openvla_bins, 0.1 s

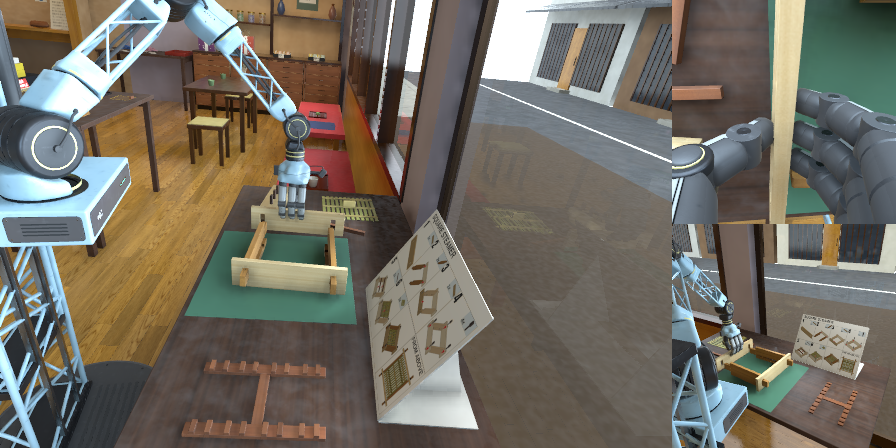R -143 -41 1322, -8 92 38, -1 38 -93, 9, tips 0 -19 175, 30 14 178, 0 13 178, -30 13 178. Camera 663, 9 -89 -45

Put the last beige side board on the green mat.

127 134 131 128 128 128 0 128 128 128 128 128 128 128 128 128 128 128 128
